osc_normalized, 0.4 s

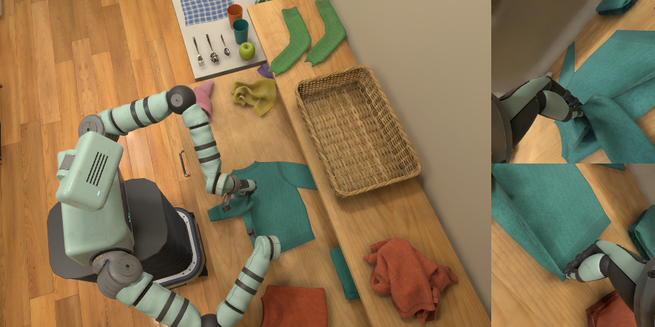R 516 -261 837, -49 -6 -87, 86 10 -49, 0, tips 9 36 104, 18 37 104, 2 43 105. L 522 -39 883, 0 0 -100, -100 -7 0, 0, tips 13 -31 105, 18 -42 105, 3 -39 104. Base. Camera 447 -425 2130, 7 37 -93, 96 -27 -4

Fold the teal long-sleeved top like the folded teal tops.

[0.051, 0.008, -0.025, -0.020, 0.174, -0.001, 1.00, 0.000, 0.000, 0.000, 0.000, 0.000, 0.000, 0.000, 0.000, 0.000, 0.160, 0.021, -0.133, 0.009, -0.002, 0.054, 1.00, 0.000, 0.000, 0.000, 0.000, 0.000, 0.000, 0.000, 0.000, 0.000, 0.000, 0.000, 0.000]
